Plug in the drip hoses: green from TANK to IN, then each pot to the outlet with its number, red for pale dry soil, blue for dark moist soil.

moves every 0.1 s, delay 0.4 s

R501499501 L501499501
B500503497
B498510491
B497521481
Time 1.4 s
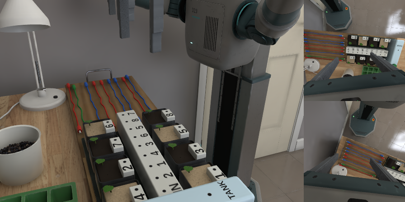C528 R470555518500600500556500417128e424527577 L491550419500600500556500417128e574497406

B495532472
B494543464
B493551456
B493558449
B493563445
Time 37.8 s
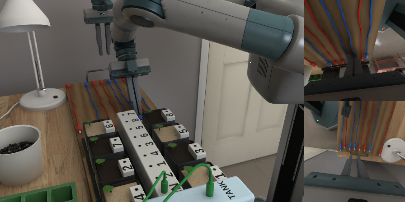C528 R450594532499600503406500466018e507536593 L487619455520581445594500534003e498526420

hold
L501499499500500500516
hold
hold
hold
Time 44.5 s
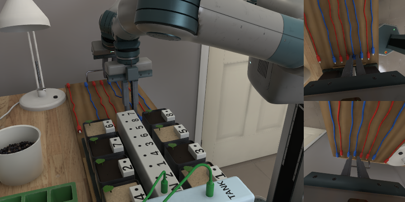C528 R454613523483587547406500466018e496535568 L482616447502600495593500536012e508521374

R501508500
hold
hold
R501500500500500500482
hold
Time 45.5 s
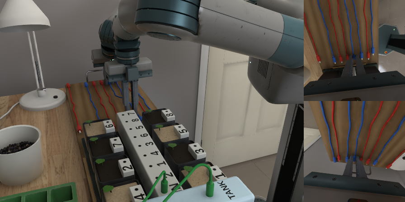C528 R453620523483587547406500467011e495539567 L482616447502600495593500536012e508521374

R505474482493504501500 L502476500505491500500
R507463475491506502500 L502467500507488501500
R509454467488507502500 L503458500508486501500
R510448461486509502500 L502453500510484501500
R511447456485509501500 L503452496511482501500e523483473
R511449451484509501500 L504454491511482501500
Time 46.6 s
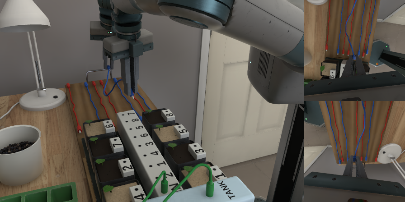C528 R458595502486595527402491482011e496529565 L483593445498599513579493561012e518513362

R515488429481506503500 L513489449508488507500
R515491428481506503500 L513492447507489507500e556522446
R515492428481505503500 L514493446507489508500
R515493428481505502500 L514494446506489509500
R516494429481506502500 L514494446505490510500
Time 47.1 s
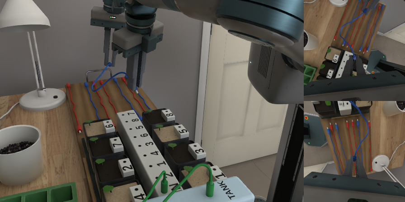C528 R464585475485599503401485496011e495524556 L487583430487596525565489575012e535513341

R516494428481506502500e495508470 L513495446504490510500
R515494429481506502500 L513495446503490511500
R515494429481506503500 L513496445502490512500
R515495429481507503500 L513496445502491514500
R515496429481507503500 L513496446502491514500
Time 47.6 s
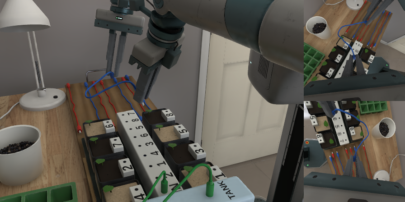C528 R470582445481596479402482508011e493526544 L492581407471590531554489583012e560525320

R515496429480507502500 L513497447502491514500
R515496429480507502500 L512499450501491513500
R514496430480507502500 L511502454501492512500
R514499431480508502500 L510507460501493510500e547544502
R513503434479508503500 L509512466500494509500
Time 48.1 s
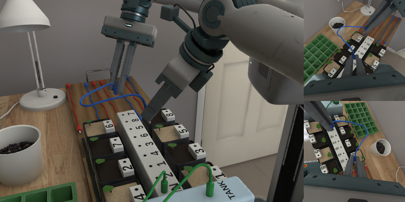C528 R476581415475587458404483522011e491529530 L497579384451582530544494589012e588544309

R512513443478509503500 L506520476500496506500
R510522455478509503500 L504527485500497504500
R508530470479508503500 L502530494
R505532483481507502500 L502529499
R504528491485506502500e500552498 L502524501
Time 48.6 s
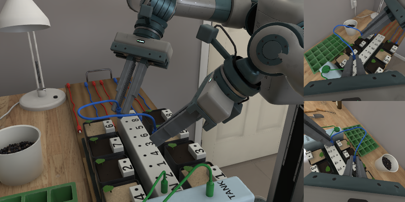C528 R482581386468572439407490536011e492537514 L501582366436573525535499594012e610563308

R503522496489505501500e501539499 L502518501e507508502
R503512498493503501500 L502510501
hold
L501500501
hold
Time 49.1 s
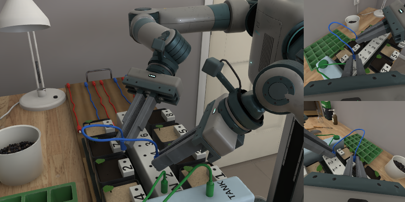C528 R484592376459554426412498548011e491558508 L502594364434571524534500594012e618570310

hold
hold
hold
R501499502 L501499502
hold
hold
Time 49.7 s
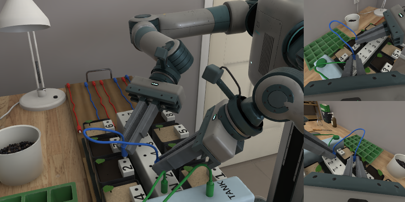C528 R484595375457550425413500549011e491564508 L502596363434571524533500594012e619572310

R501498502
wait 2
R501501501 L501501501
R500504501 L501504501500500501500
R500507501 L501506501
R501507500 L501507502
R501506501 L501506502
R501506501 L501506502
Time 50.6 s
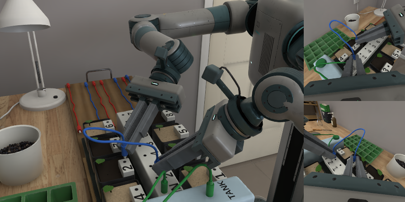C528 R484595375457550425413500549011e491564508 L502596364434571524533500594012e619571310

hold
hold
L501503501
hold
hold
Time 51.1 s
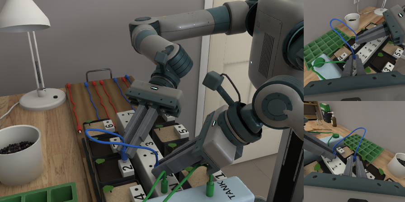C528 R484598375457549424413500549011e492566508 L502599364432570524533500594012e620572310

R501504501 L501504501
R501506501 L501505501
R501508501 L501507501
R501509501 L501509501
R501510501 L501510501
R501510501 L501511501
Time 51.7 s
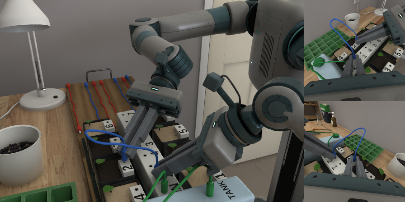C528 R484598375457549424413500549011e492567509 L502599364432570524533500594012e621572310

R501510501
L501506501
R501503501 L501504501
R501501501 L501501501
R501498501 L501499501
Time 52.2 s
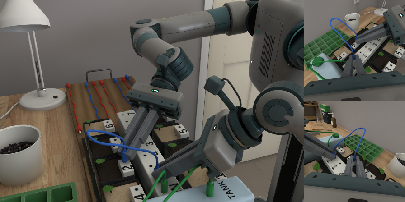C528 R484599375457548424413500549011e492569509 L502600364432569524533501594012e622573311

R501497501 L501497501
R501496502
hold
hold
R502498502
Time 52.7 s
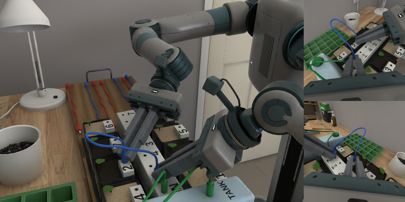C528 R484599375457550425413500549011e492568508 L502600364433570524533500594012e621573311

hold
hold
hold
R502498502500500500510 L502497501500500500510
R502498502500500500508 L502497501500500500507
hold
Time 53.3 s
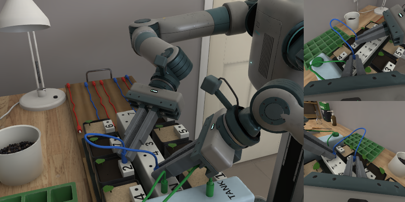C528 R484599375457550425413500549011e492568508 L502600364433571524534500594012e620572310

R501500501
hold
hold
hold
hold
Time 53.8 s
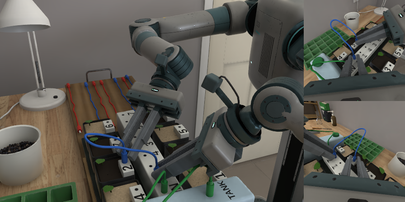C528 R485599375457550425413500549019e492568508 L502600364433571524534500594019e620572310

R504491506 L504494501
R506483511 L508488499
R510473521 L513479497
R512468530501500500500e494474520 L517472497499501500500
R509469544504501499500 L518464500497502498500
R504475557508502498500 L516459505495503496500
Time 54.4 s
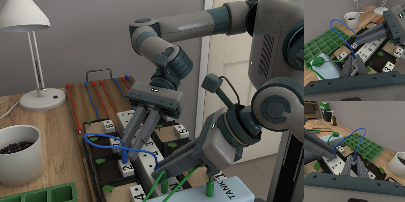C528 R485598376457550425413500549019e492568508 L502599364434571524534500594019e620572310

R498484567511503496500e495462546 L512456512493504493500
R494491572513503495500 L507455518491505491500
R492495573514503495500 L504456524489506489500
R491497574515503495500 L502459529488507488500
R491497574515503495500e505469551 L500466534487508487500
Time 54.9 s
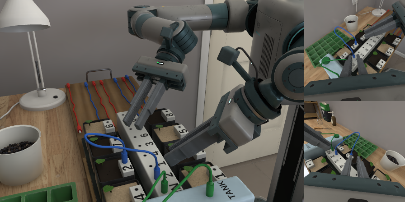C528 R488587391457554428414499551019e489558518 L509587363435573523535502593019e621572310

R491497575515502495500e508470552 L499474539486508486500
R492497574515500495500e510472553 L498483544485508485500e429430517
R491498575515498495500e513477553 L497490548485508485500e428430525
R491499575516496495500 L496496551485509485500e427432534
R491501574515495495500 L496500553485509485500e426436542
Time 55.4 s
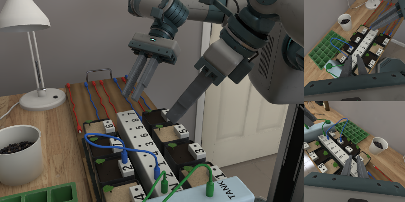C528 R483585420458569442416494553019e489545539 L509571373450585516545510589019e599551307

R491502573515493496500 L496502554485509484500e425440551
R491503573515490496500 L496502554484509484500
R491503573515488496500 L496502554484509484500
R490504573515486495500 L496503554484510485500
R491505572515484495500 L496503554485510485500e437466575
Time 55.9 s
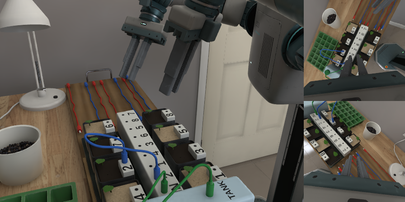C528 R479585450465582456413488548019e494535562 L507568393471596501558516580019e569523317

R491506570515482495500 L496503553485509485500
R491507569515481495500 L496502552486509486500
R491507568515481495500 L496504550486508486500
R491507567514481495500 L496508546486508486500
R491507566514481496500e515502522 L495514543487508487500e463496577
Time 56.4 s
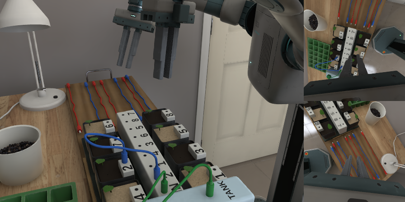C528 R474587480477592469405485528019e502535582 L505569415493598482572518567019e540503344

R491507565514481496500 L495521539487508487500e470497576
R491506565514481496500 L495529535487508488500e471506574
R492506563514482496500 L496540531487508487500e472514572
R492506559513483496500 L495549527488508487500e473522571
R493505550511485496500 L494557522488508488500e473533566
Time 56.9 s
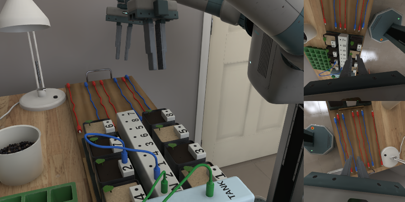C528 R469590507490598483401489499019e509537595 L502573434509592462582514555019e520497376

R494503539509488497500 L494560517489507489500e473543558
R497501527507492498500 L495558514490507490500
R498500516505495499500 L496552511491506491500
R500500508 L498541509493505493500
R500499504 L499530506495504496500
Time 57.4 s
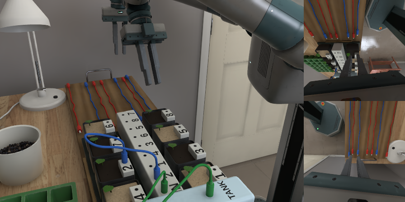C528 R465593532498600498404497473019e514537602 L499591447521581445590507543019e508502406

R501499501 L500517504497502498500
hold
hold
hold
hold
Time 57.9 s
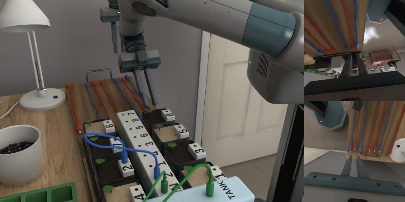C528 R464594538499600503405500468019e515538603 L497609451525571434593501536019e500520422

hold
hold
R501499497 L501499497
hold
hold
L501500498
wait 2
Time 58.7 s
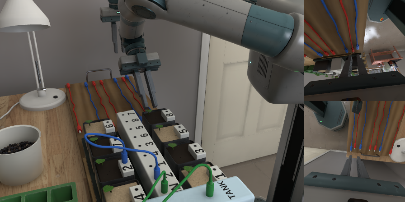C528 R464594538499600503405500468019e515538603 L497611451525570434593500536019e500522424

L502502505503500501500
L503505512505500501500
L505509521508501503500
L506512527510501503500
L506515527510501504500
L505516523509501503500
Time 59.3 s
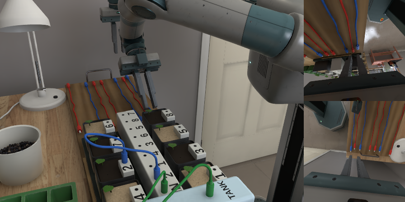C528 R464594538499600503405500468019e515538603 L497611452525571435593500536019e500522424

L504515515
L503513508
L502509502
hold
L501501499501500500500
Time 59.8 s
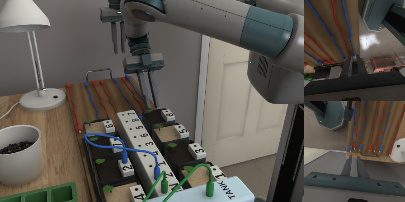C528 R464594538499600503405500468019e515538603 L499617462521580443594500535019e499523425

hold
hold
L501499499500500500481
hold
hold
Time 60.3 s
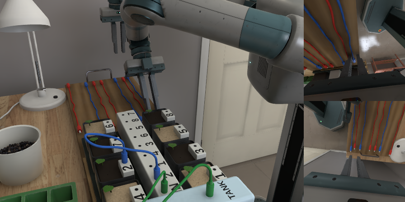C528 R464594538499600503405500468019e515538603 L499620463520581445594500535019e498526426

hold
hold
L502497499
L503495499
L505494500
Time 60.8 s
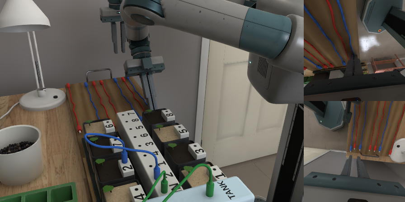C528 R464594538499600503405500468019e515538603 L499620463521581445594500535003e498526426

L506496501
L505500501
L503504500
hold
hold
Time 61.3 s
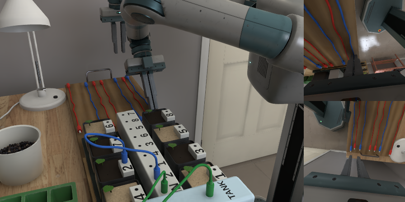C528 R464594538499600503405500468019e515538603 L500619463521581445594500535003e499525426

hold
hold
hold
hold
hold
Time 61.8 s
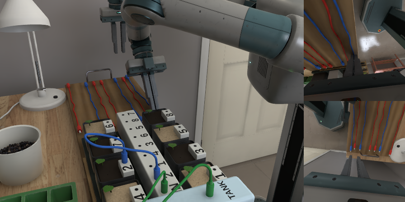C528 R464594538499600503405500468019e515538603 L500620464521581445594500535003e499526426

L501499499500500500516
hold
hold
hold
L502498499
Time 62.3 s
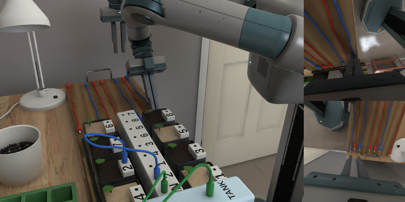C528 R464594538499600503405500468019e515538603 L500620464521581445594500535005e499526426

L501492497
L500485492498500500500e503490498
L496481480494499498500e503489496
L492481468490499497500e502492495
L491484465489499496500e499500494
L493488469490499496500e499502495
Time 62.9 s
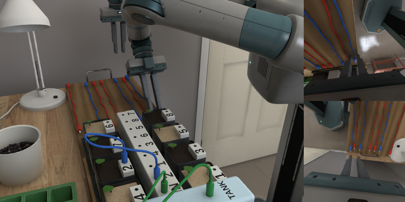C528 R464594538499600503405500468019e515538603 L500619464521581445594500535019e499525426

L496493480
hold
L500498496
hold
hold
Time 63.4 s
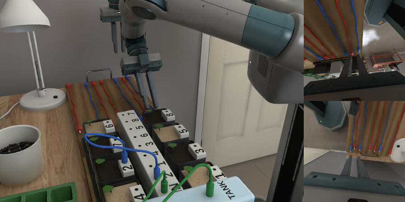C528 R464594538499600503405500468019e515538603 L498613453525573436593500536019e499522424

hold
L501505499
L501510499
L501515499499500500500
L501517499
L502516499
